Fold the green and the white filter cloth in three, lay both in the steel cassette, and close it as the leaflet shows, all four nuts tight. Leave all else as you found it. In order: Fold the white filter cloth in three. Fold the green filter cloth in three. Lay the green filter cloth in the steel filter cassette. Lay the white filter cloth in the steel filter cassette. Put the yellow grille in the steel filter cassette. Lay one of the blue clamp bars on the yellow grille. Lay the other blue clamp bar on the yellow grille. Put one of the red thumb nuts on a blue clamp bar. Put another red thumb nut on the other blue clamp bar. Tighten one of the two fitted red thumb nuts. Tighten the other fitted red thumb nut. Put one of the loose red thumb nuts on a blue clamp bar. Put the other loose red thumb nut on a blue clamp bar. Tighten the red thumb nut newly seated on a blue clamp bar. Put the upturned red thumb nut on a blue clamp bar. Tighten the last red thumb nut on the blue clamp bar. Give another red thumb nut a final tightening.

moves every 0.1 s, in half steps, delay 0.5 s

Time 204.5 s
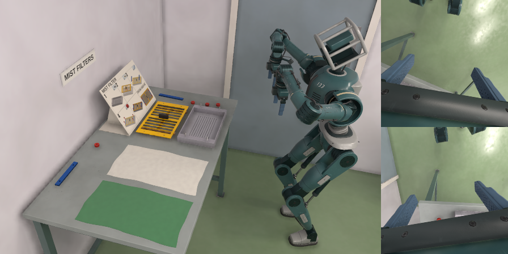C534 R623736705500600499502499400110e640692778 L619739641500600500502500400110e630699568

hold
L499500502
L493500506501502503500
L484500512506502507500
L473500521509504509500e498498504
L461498529511506514500e497494507
L450494539513510519500e495492511
L438492547517512525500e494494513
L425488552519516530500e494494513
L414480556519518537500e493494516
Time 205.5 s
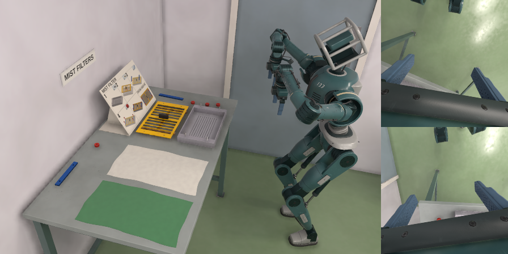C534 R623736705500600499502499400110e640692778 L617739642497600502501502400110e630699568

L406472559518522543500e492492518
L397462564518526549500e491492520
L392450566515530555500e490492522
L392440566510534561500e491490525
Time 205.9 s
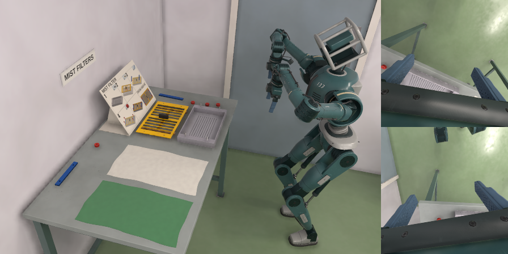C534 R623736705500600499502499400110e640692778 L607738650485598512493511401110e629698571

L391428568506536570500e491490525
L397416570501540577500e492488527
L407406571494544583500e491488529
L424402569485546588500e491490529
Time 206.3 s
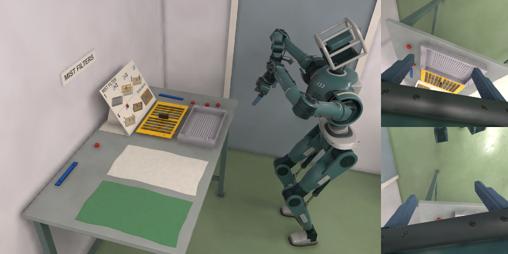C534 R623736705500600499502499400110e640692778 L588732663461588529473519406110e627696575

L440400572478548593500e493488532
L460404574471548599500e494488534
L481414577464550602500e494488534
L503428578455552602500
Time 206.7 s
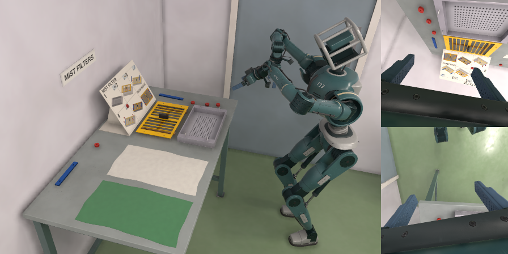C534 R623736705500600499502499400110e640692778 L565718677435561546444502417110e625694581

L521450577448552604500
L535476574442552606500
L544504568439552604500
L550526559436554601500
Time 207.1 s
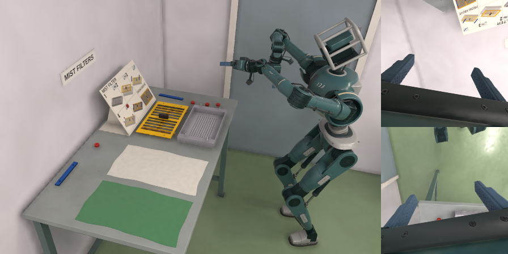C534 R623736705500600499502499400110e640692778 L552698692426522564435450443110e623691588

L552540549436556594500e493502541
L551548538442556586500
L544558524445554579500
L535566511446554572500e491516540
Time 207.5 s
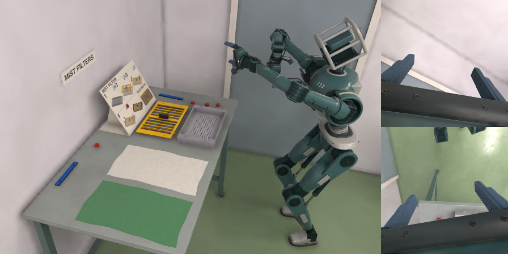C534 R623736705500600499502499400110e640692778 L555687708448501585481402490110e622688596

L522572494443552564500e490520542
L508580477442548557500e494518539
L497580463442542551500e495514537
L489580451443540545500e495516535
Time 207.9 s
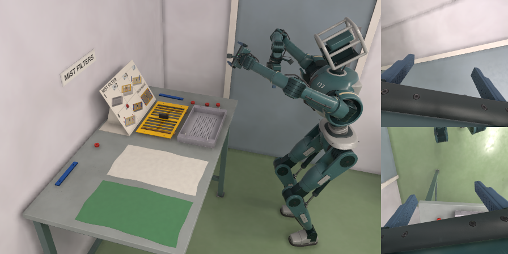C534 R623736705500600499502499400110e640692778 L566694719479517596551418526110e621688604

L482572442444536538500e495514535
L481564435445532530500e496512533
L481556430446530524500e499514532
L481546428449526517500e499512532
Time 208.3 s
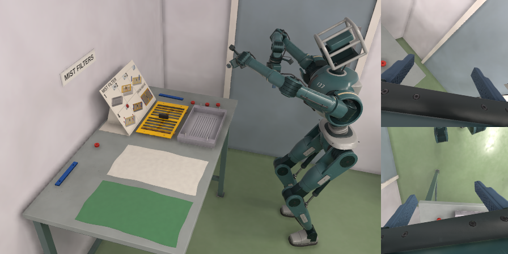C534 R623736705500600499502499400110e640692778 L571709718498550586591465522110e619691613

L483540429451522511500e501512531
L486530433456518507500e503512528
L491522437461514505500e501510522
L495516443466510502500e499508517
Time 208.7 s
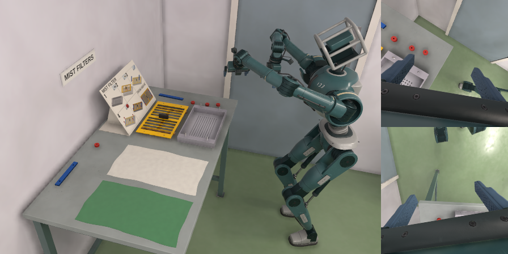C534 R623736705500600499502499400110e640692778 L568725707499580560600499503110e618695619

L498514451470508500500e502508516
L499508458475508498500e502506516
L499504467481506498500e501502513
L501504474486504498500e500502509
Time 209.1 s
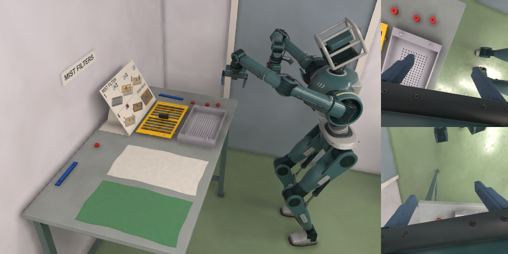C534 R623736705500600499502499400110e640692778 L564733692498596529599507485110e618697625

L500502485489502500500e501502507
L501500494
hold
hold
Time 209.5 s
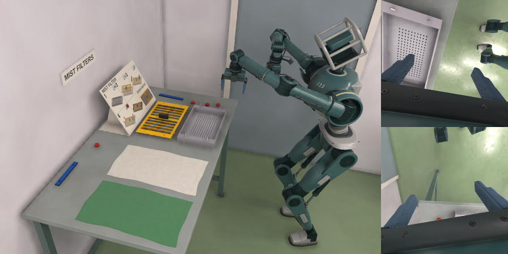C534 R623736705500600499502499400110e640692778 L563736681499600508597503477110e618699628

hold
hold
B501502500
B503504499
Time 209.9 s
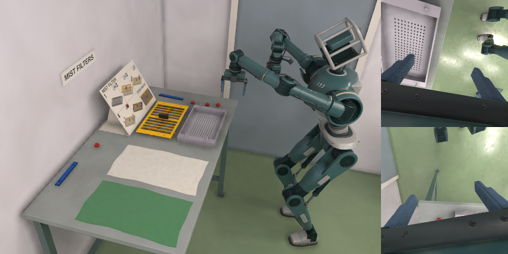C534 R623736705500600499502499400110e640692778 L563737677500600500597500475110e619699629

B504507498
B506509498
B507511497
B508512497
B509514496
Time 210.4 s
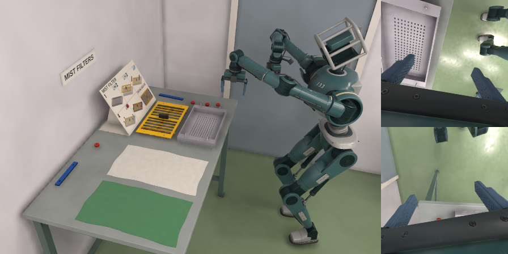C534 R623736705500600499502499400110e640692778 L563737677500600500597500475110e618699629

B511517496
B512519495
B514521495
B515522494
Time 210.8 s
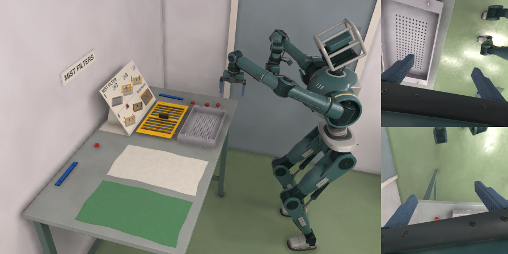C534 R620736702500600499501499400110e639692775 L560737674500600500597500474110e616699626

B516524494
B517526494
B518528493
B519530492
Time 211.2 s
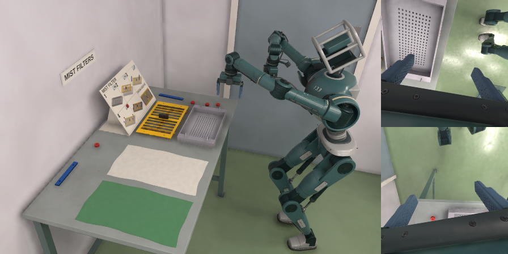C534 R616736695500600499500499400110e636692769 L556737668500600500596500473110e611699620

B520531492
B521532492
B522534492
B523535491
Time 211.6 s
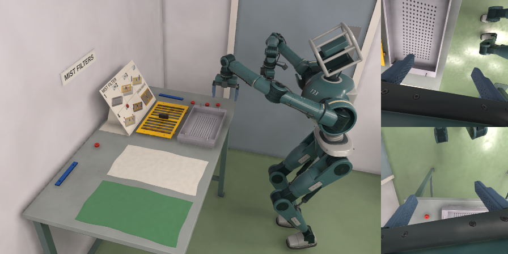C534 R610736686500600499498499400110e631692760 L549737661500600500596500471110e604699612

B524536491
B525537491
B525538491
B525539490
